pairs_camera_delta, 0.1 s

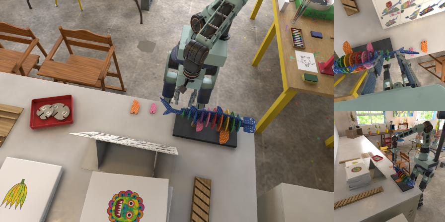R 74 -44 1053, -10 56 82, -98 -19 2, 46. Base. Camera 1100, 9 -54 -83

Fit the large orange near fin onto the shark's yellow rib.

position x=-48 y=-30 z=+1 rotation rx=+0.3 ry=-0.1 rz=+0.1 grip=+9 | base forward=+0 left=+0 turn_left=+0.0
